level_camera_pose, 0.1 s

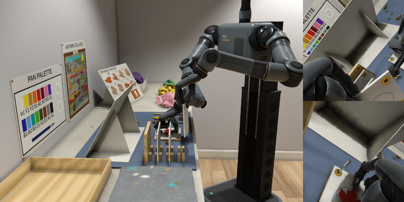R 65 526 1359, 0 100 0, -96 0 29, 25, tips 17 18 108, 26 74 109, 6 44 73, -13 40 65. L 135 328 1177, -3 99 -17, 96 -2 -27, 0, tips 17 -39 124, 24 -53 125, 6 -53 124, -13 -52 121. Base. Camera 557, -1 26 97, 100 2 0
R516631590500600500404500529025t500500500i500500500m500500500r500500500 L534582544497599483596498473000t500500500i500500500m500500500r500500500 B500500500

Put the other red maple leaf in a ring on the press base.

R516627590500600500404500527023t500501500i500498500 Lt505465482i497529484m500505498r500505498
